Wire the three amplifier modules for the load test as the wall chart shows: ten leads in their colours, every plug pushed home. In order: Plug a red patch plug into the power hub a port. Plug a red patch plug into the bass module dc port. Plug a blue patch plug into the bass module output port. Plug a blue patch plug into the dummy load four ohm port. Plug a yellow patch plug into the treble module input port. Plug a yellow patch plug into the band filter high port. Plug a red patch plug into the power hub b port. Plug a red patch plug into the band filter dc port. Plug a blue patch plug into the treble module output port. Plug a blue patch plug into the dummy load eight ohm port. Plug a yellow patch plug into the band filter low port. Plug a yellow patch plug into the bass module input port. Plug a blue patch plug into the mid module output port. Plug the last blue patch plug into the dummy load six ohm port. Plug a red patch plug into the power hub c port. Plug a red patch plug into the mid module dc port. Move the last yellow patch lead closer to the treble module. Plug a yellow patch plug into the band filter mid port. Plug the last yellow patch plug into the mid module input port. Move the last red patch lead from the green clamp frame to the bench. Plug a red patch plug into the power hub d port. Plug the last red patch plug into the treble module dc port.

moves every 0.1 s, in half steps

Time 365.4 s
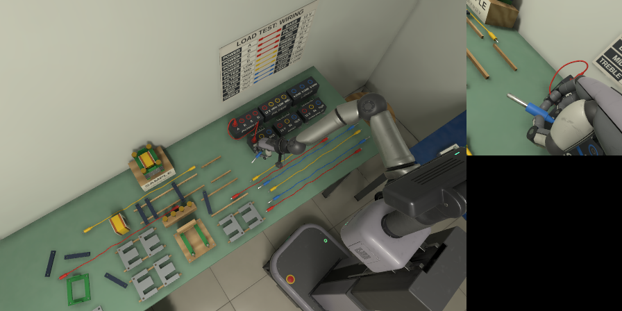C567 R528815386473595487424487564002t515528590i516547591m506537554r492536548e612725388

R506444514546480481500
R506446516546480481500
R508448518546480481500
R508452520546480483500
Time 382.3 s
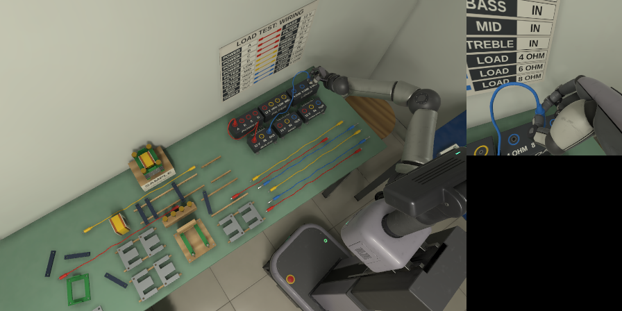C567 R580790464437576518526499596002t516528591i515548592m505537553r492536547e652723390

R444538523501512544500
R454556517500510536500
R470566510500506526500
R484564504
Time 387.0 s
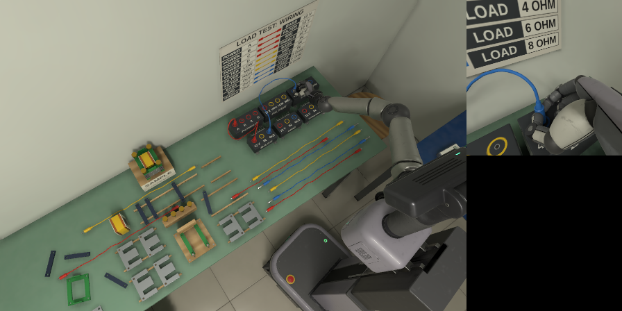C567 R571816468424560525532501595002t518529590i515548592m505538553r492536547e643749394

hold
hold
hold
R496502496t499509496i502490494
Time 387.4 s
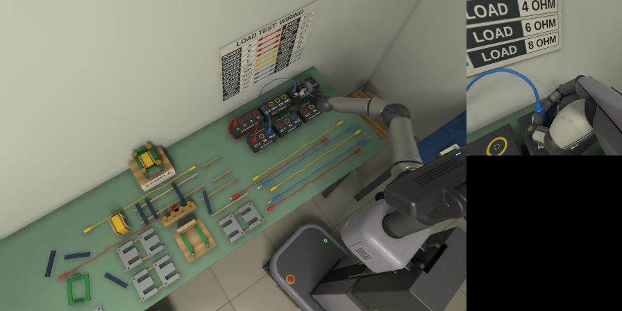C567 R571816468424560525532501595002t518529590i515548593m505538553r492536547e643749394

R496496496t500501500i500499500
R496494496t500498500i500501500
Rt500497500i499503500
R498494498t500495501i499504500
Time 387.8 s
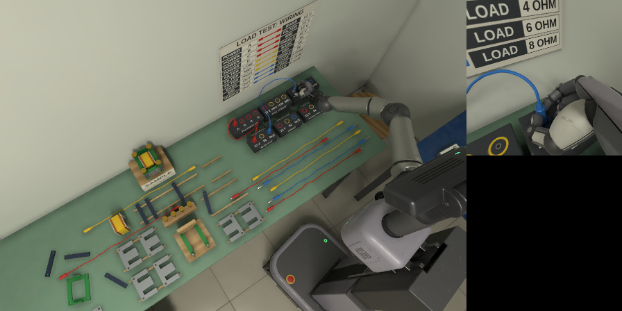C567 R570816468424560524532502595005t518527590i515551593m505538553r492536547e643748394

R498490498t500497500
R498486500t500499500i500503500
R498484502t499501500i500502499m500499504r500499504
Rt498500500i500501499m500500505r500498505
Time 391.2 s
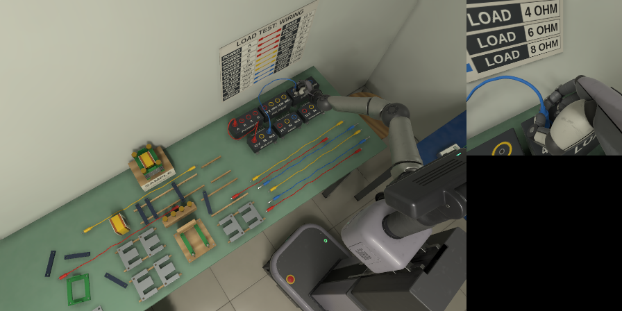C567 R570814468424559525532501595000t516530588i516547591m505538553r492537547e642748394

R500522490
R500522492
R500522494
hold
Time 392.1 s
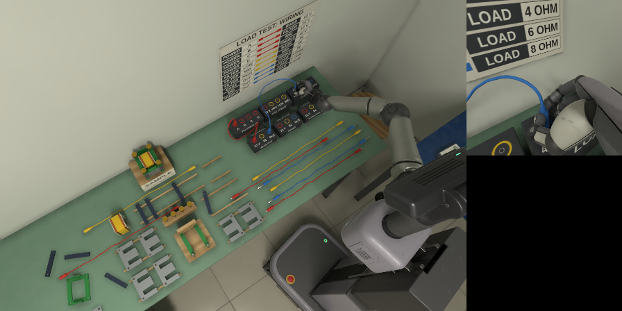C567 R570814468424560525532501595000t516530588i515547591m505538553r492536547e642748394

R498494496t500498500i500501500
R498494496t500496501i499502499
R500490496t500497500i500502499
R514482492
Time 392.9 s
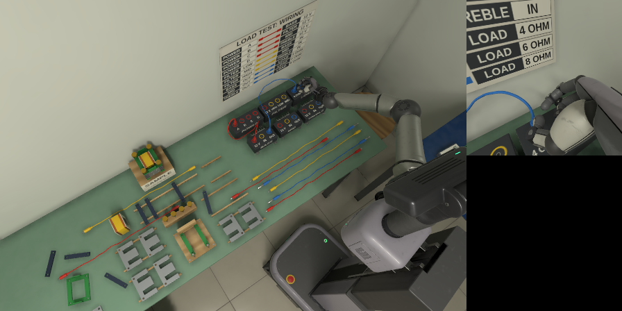C567 R574806466424560525532502595006t515527589i515552591m505537554r492536548e649742394

R502388474500494498500t499497502i499504501m500500505r500498506
R481402444502486494500t499497501i499503500m500500505r500499505
R465430412502478490500m500499504r500499504
R449464387504472486500m500499504
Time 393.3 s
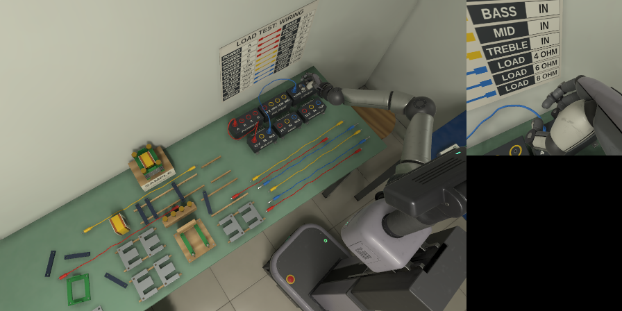C567 R572793460424562521527500596010t514524590i514555592m505537560r492534554e656735391

R440484375504468486500t500499500
R436498369504466484500
R436504367504466484500
R436508367504466484500
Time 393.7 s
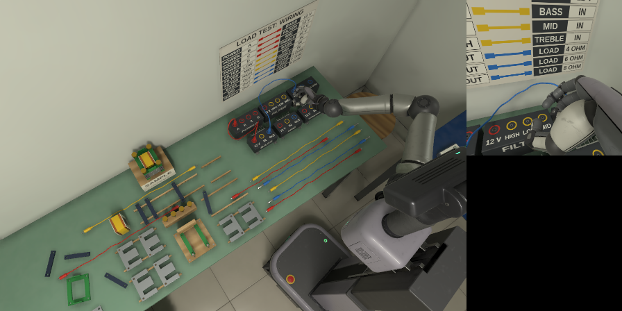C567 R562791437428568508508496600010t514523590i514556592m505536562r492533555e657731391

R434510367504466484500
R436518369502466484500e462490508
R436524369502466484500
R438532371502466484500
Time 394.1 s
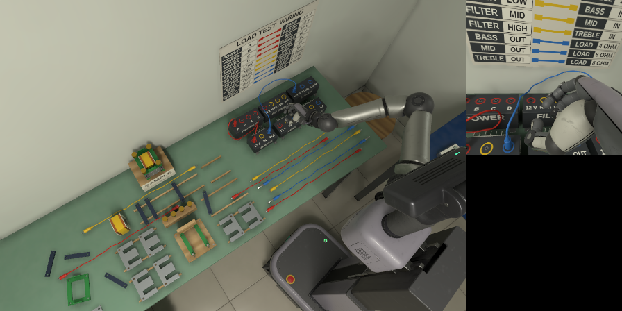C567 R553795417433574497490495599010t514523590i514556592m505536562r492533555e652729392

R438538371504466486500
R438544373504466486500
R438552375504466484500
R440558379504464484500
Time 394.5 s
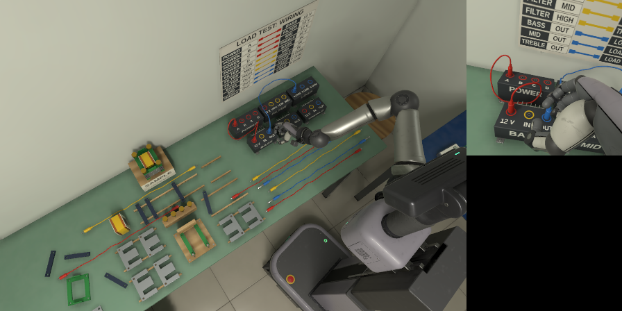C567 R544802397441580487471494596010t514523590i514556592m505536562r492533555e640729393

R442566383504466484500e404520503
R445572389504466484500
R449576395502468486500
R457572411502470488500
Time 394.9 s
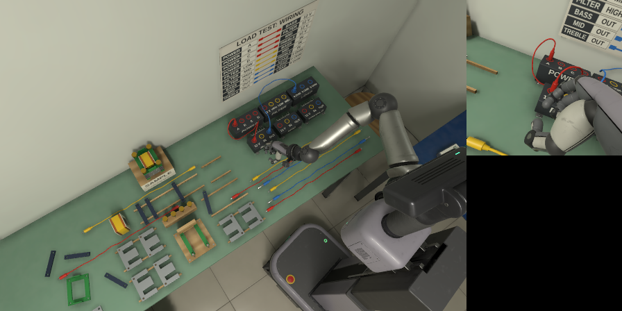C567 R536813380451585479454495589010t514523590i514556592m505536562r492533555e624732393

R465566424502476490500
R473556442502480492500
R479546454502484492500
R486530472
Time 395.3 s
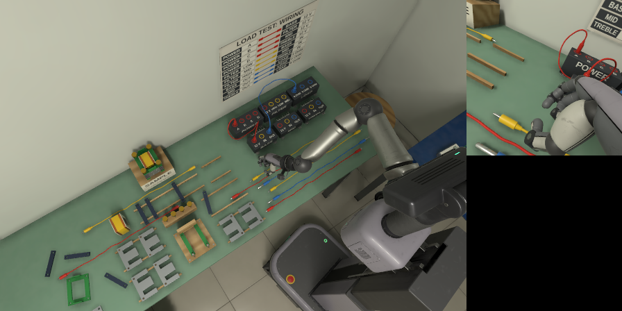C567 R532822371458587475445497583010t514523590i514556592m505536562r492533555e614737391

hold
hold
R500500496
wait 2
R492508492492500494500
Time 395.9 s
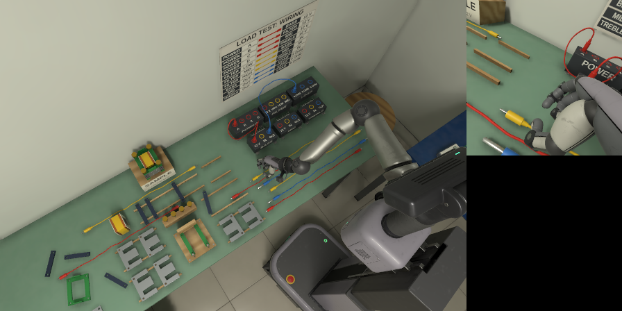C567 R531824369459588475443497582010t514523590i514556592m505536562r492533555e612738390

R482520488484500488500
R474528482476500484500
R472532482476500484500
R476532484480500486500
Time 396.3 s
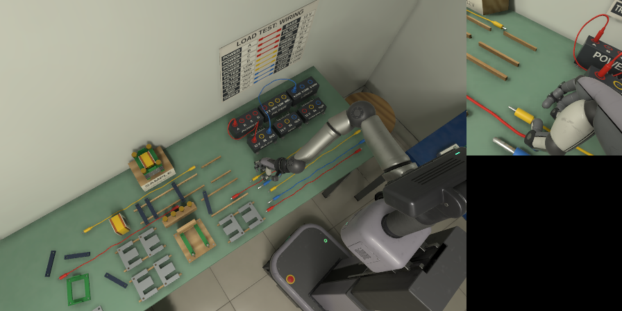C567 R529827367465587466444509582010t514523590i514556592m505536562r492533555e607738388

R484532488486500490500
R492528492
R496524496496500498500
R496516502
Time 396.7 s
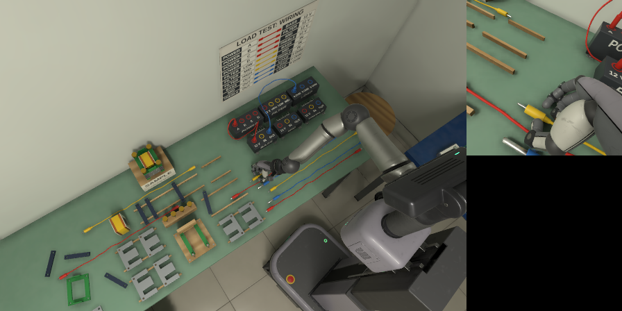C567 R527832366469586460444517581010t514523590i514556592m505536562r492533555e603740387

R494508506
R490502512
R490500514
R488498514508500504500
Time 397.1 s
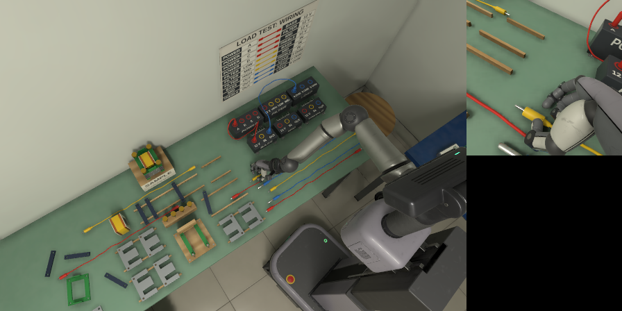C567 R525833367469586460444517581010t514523590i514556592m505536562r492533555e602740386

R490498512514500510500
R492504508522500516500e518542508
R498508504526500518500
R500508500522500516500
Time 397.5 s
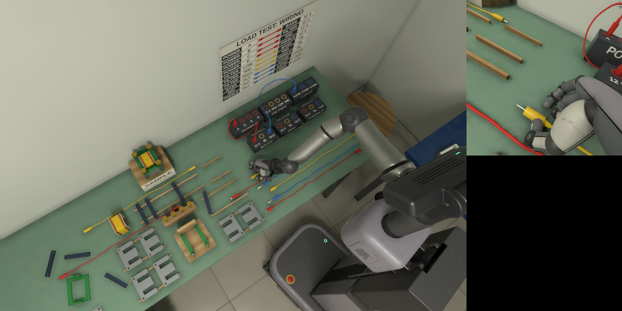C567 R524834369463587468443506582011t514523590i514556592m505536562r492533555e604745387

R500506498516500512500
hold
hold
hold
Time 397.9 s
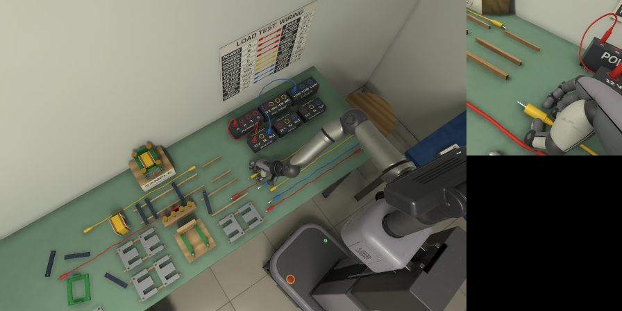C567 R524834370459587474443497582010t515523590i514556591m505536562r492533555e605748387

Rt500504501i501496500
Ri501495500
Ri501495500
Rt499503500i500495500
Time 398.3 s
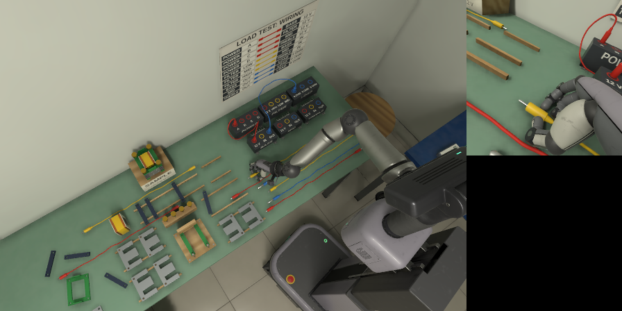C567 R524834370459587474443497582005t515526590i515551592m505536562r492533555e605748387

Ri500495500
Rt499502500i500495500
Rt499499499i500498499
Rt500503498i501496497m500500498r500501499
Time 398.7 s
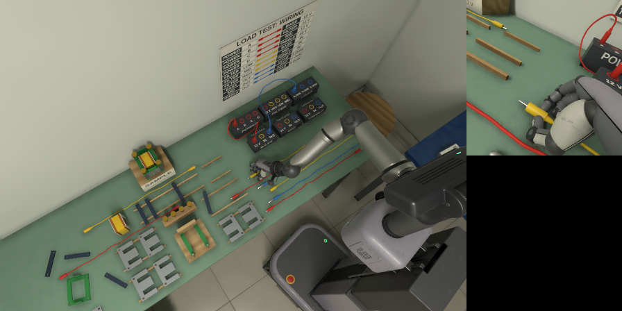C567 R524834370458587474443497582003t515527590i515548592m505536562r492533555e605748387

Rt500508496i501493495m500500497r500500497
hold
Ri501493497m500500497r500500498
R500492500t500504499i501496499r500500498
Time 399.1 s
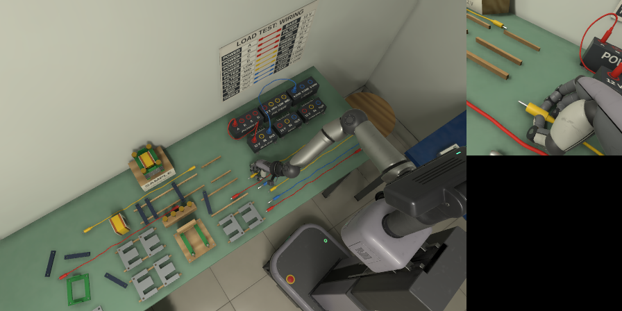C567 R524835370459587474443497582001t515528589i516547591m505536559r492534552e605748387

R500484500t500505499i501495498m500500497r500500498
R504468504t500504499r500500498
R508456508t500503499i500496498m500500497r500500498
R516444518r500501498
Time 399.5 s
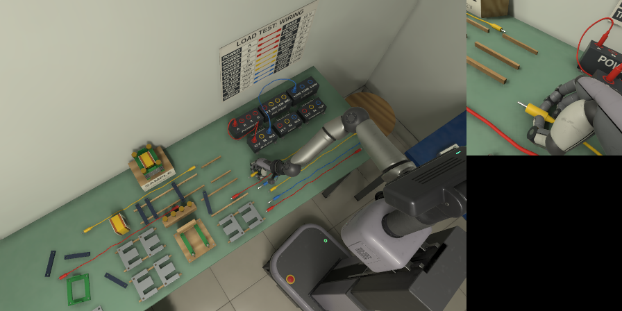C567 R524832370459587474443498582002t515528590i516547591m505536556r492534550e606745388

R520444522t501504499
R516456518m500501499r500501499
R510474510
hold
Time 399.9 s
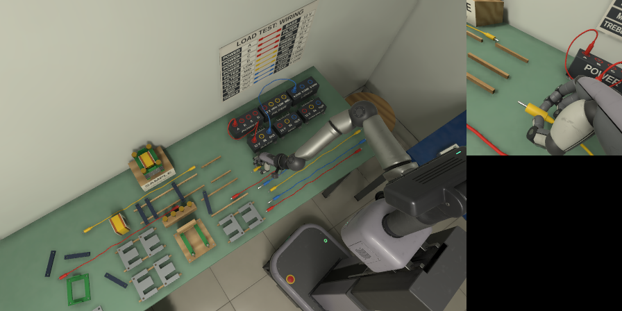C567 R527824373459587474443497582002t515527590i515547592m505537554r492535548e610739390

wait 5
R500498500
hold
hold
hold
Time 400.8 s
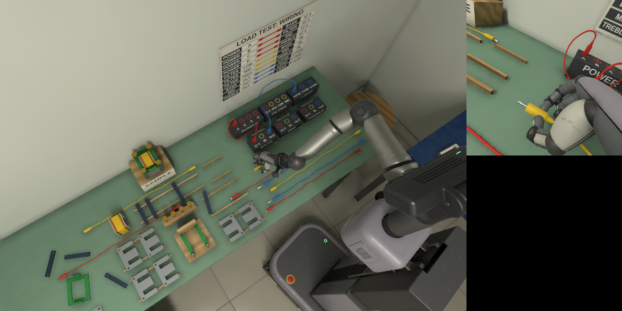C567 R527824374459587474443497582002t515527590i515547592m505537554r492535548e611738390

R508484508508496496500
R518470520518492492500
R530450536528486488500
R541438545534482484500
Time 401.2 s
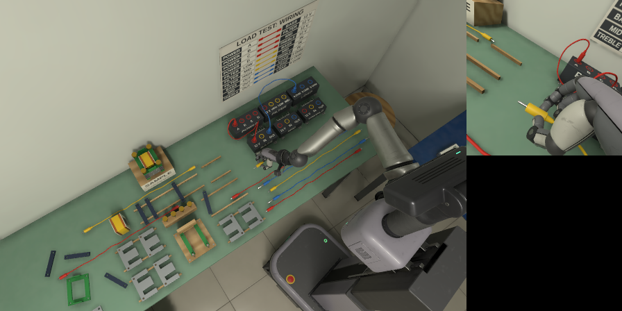C567 R530819378463591481439492579002t515527590i515547592m505537554r492535548e612734390

R547430553538478482500e534412492
R549428555542478479500e534410486
R551430557544476479500i501496498r500501499
R553432559544476479500m500500499
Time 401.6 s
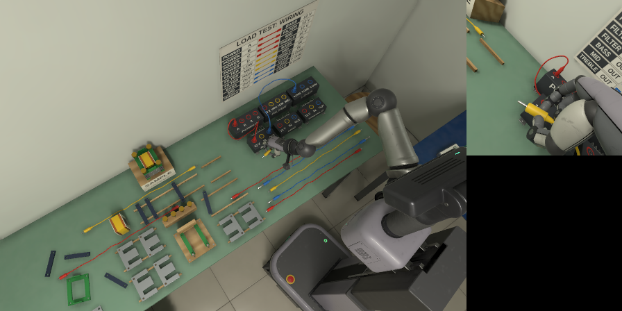C567 R538808387474596498429482568002t515527590i516547592m505537554r492536548e617720389

R555438563544476479500
R557444565544478477500
R559452565544478477500
R559458567544478477500
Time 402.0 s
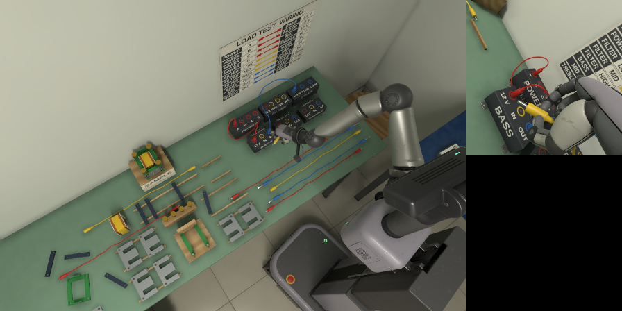C567 R547800398484597518419476553002t515527590i516547592m505537553r492536547e623709385

R561466569544476479500e544466487
R563472571544476479500e546476491
R567480573542476479500e548486495
R569486575544476479500e548492497
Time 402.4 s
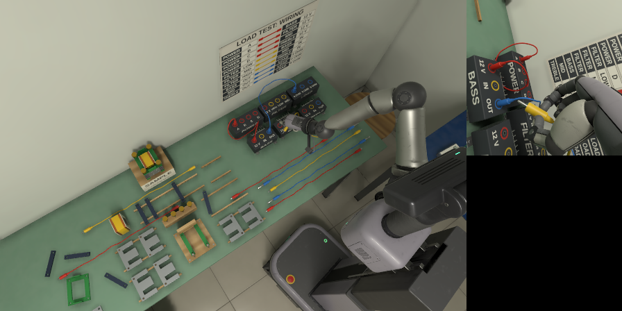C567 R557796411490592538410475537002t515527590i516547592m505537553r492536547e630704383

R569490577544476477500e548500501
R569494577544478477500t501504498i500497498
R571496579544478479500
R571498579544478479500
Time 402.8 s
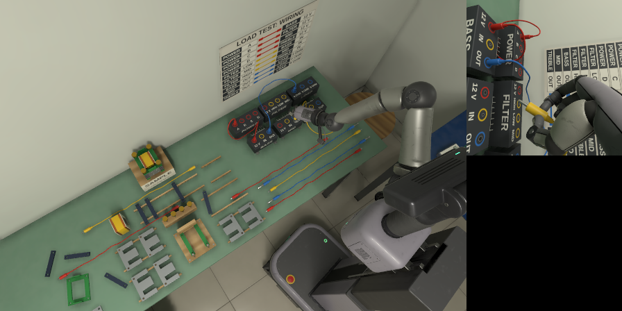C567 R568795424493581558404478519002t515528590i515547591m505537553r492536547e637704384

R573500579544476479500
R571498579544476479500
R573500581544476479500
R573502581544478479500e562538507
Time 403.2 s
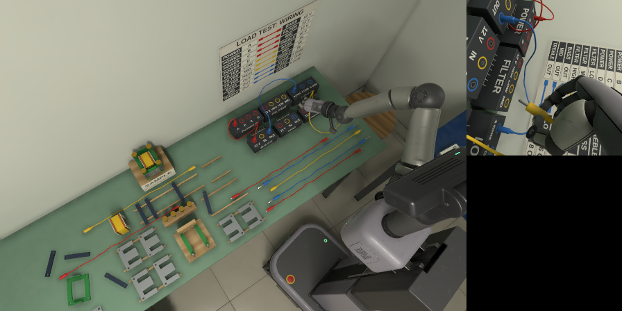C567 R577794436493568573401485504002t516528590i515547591m505537553r492536547e646708385

R573512581544478479500e562552511
R569528577542478479500e558562513
R557554561534482484500i501496498
R541578543524488488500t501505498i501495497
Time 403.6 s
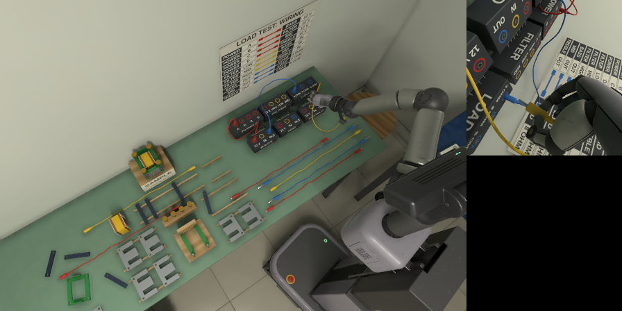C567 R589799450489550586401497489002t516528590i516547591m505537553r492536547e654717387

R524582522t501504499i501496498
R510576510506496496500
R504560502
R502548498
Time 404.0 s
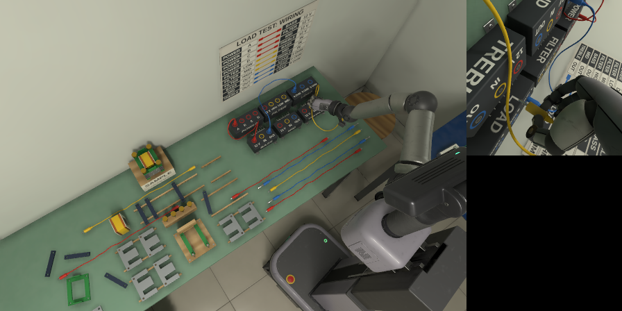C567 R591810452488547588401499487002t516528590i516547591m505537553r492536547e652726391

R500530496
hold
hold
hold
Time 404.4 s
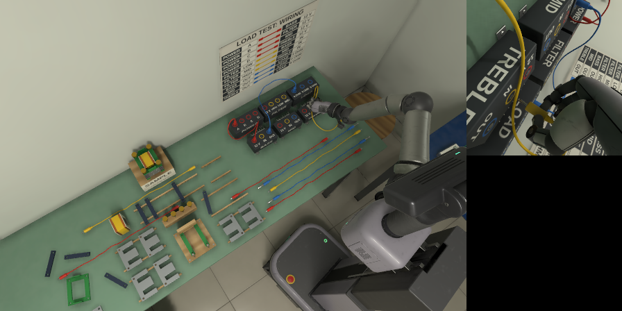C567 R591813452488547588401499487002t516528590i516547591m505537553r492536547e651729392

hold
hold
R500500500502500498500
R498502500504500494500
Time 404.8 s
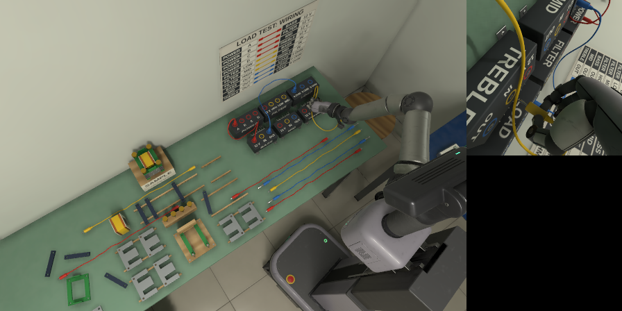C567 R591813452488547588401500487002t516528590i516547591m505537553r492536547e651729392

R498502500506500492500
R498504500506500492500
R498506498
R500508498
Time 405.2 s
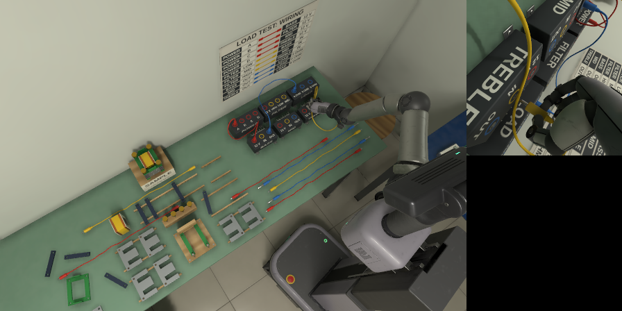C567 R591814452490545589401504487002t516528590i516547591m505537553r492536547e649728392

R498510498
R500512498
R500514498
R500514498
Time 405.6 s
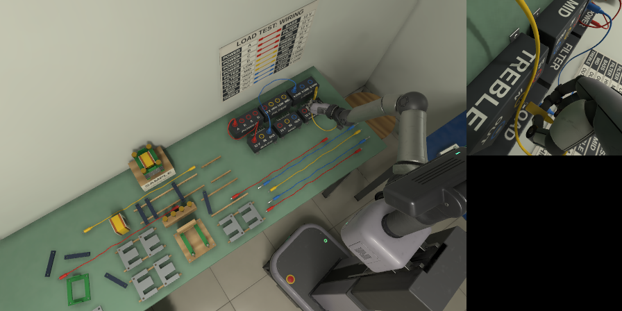C567 R591816452490544589401504487002t516528590i516547591m505537553r492536547e647730393

R500510500
R500508498
Rt500505498i500495498
Rt501506497i501494497
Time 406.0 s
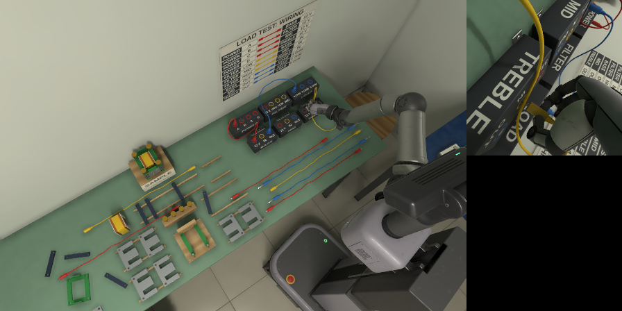C567 R591817452490544589401504487002t515528590i515547591m505537553r492536547e647731393

Rt501507497m500501500
Ri502493496
Rt502510496i502490495
R502502500500500504500t503515492i503485490
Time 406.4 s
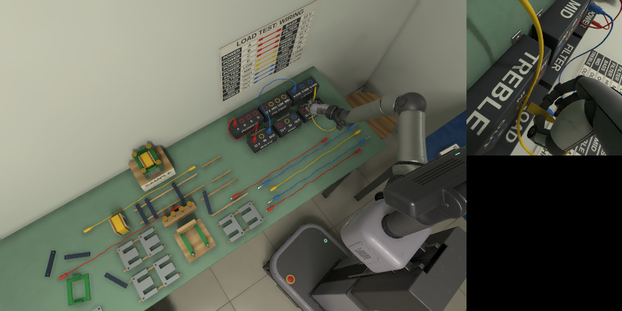C567 R590817452490544589401504487001t515529590i516547591m505538553r492536547e647731393

R502504500498500508500t503516491i503484489e514516500
R500508498498500514500t503517491i503483489
R500514496498500516500
R502518494498500518500
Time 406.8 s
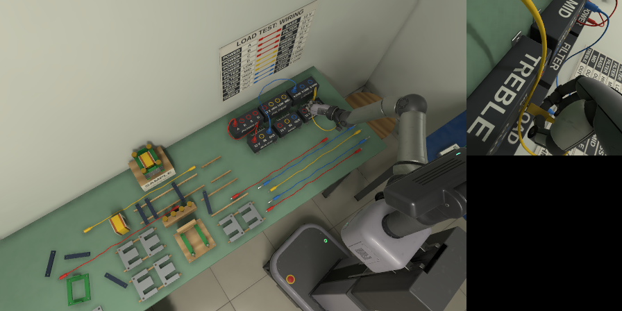C567 R590818452487544589401497487001t514529590i516546591m505538553r492536547e649733393

R504518496498500518500
R504520500496500518500
R504522502496500516500
R502524504
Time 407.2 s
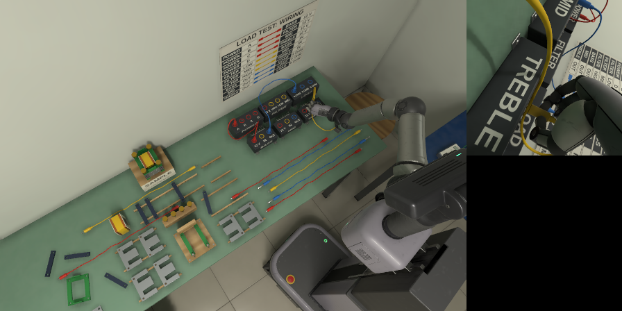C567 R590819452482543588402487487000t512529590i516546591m505538553r492536547e649737393

R500526504
R500524500
R502520498
hold
hold
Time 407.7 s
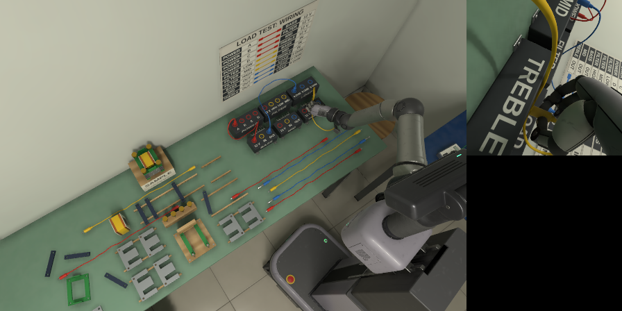C567 R590820452482543588402485487000t511529589i516546591m505538553r492536547e649739393

hold
R504508500500500488500t503509496i502491495
R502498500502500478500t501500500i500499500
R502494500502500468500t500498500i500501500
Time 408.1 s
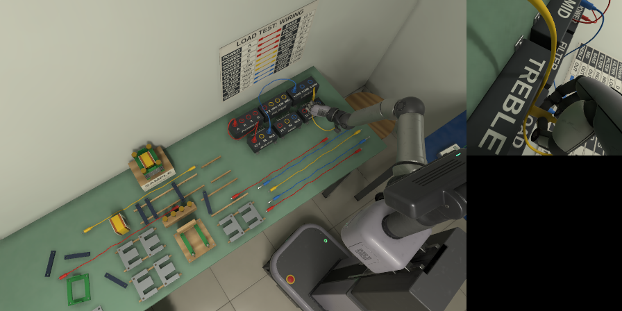C567 R590820452483544588401489487001t510529589i515547591m505538553r492536547e649737393

R502492500504500466500t500497500i500502500
R500492500504500474500t500496501i500503499
R500490498
R500490498t500499500
